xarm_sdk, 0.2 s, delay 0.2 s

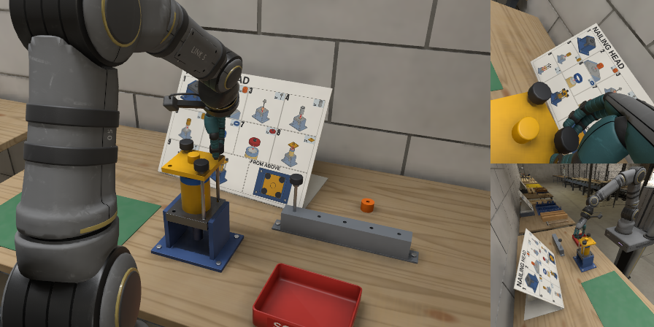R 526 77 223, -2 0 -100, 94 35 -2, 31, tips 13 17 104, 20 62 105, 6 61 105. Base. Camera -174 -268 605, 82 33 -47, 38 -92 0
arm.set_servo_cartesian([525.8, 77.2, 222.5, -179.1, -0.2, 110.7])
arm.set_gripper_position(331)
arm.move_thumb(12.6, 17.2, 104.1)
arm.move_index(20.0, 61.6, 105.2)
arm.move_middle(5.7, 60.8, 105.0)
base.move(0.0, 0.0, 0.0)

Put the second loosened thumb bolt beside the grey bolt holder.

arm.set_servo_cartesian([527.9, 78.8, 223.1, -179.8, 0.0, 68.8])
arm.move_thumb(12.3, 16.8, 103.9)
arm.move_index(20.1, 62.5, 105.6)
arm.move_middle(5.7, 60.2, 104.9)
